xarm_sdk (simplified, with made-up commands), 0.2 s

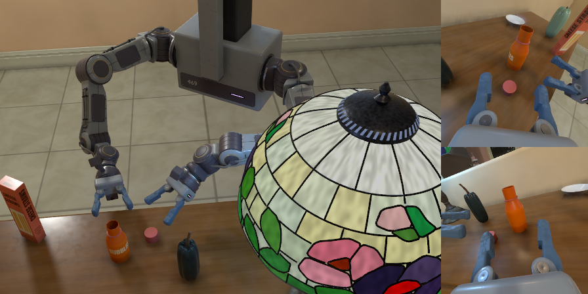R 577 -41 68, 74 67 -7, 67 -74 0, 72. L 542 81 89, 82 -36 -45, -40 -92 0, 72. Base. Camera 1141 577 983, -66 -35 -67, -46 89 -1
right.set_servo_cartesian([577.1, -41.2, 68.4, 179.8, -86.2, 42.6])
right.set_gripper_position(850)
left.set_servo_cartesian([542.2, 80.7, 88.6, -179.7, -63.3, -23.9])
left.set_gripper_position(845)
base.move(0.0, 0.0, 0.0)

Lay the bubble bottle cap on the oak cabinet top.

right.set_servo_cartesian([577.2, -41.3, 68.4, 178.9, -86.1, 43.5])
left.set_servo_cartesian([539.1, 82.3, 96.8, -179.8, -63.2, -23.9])
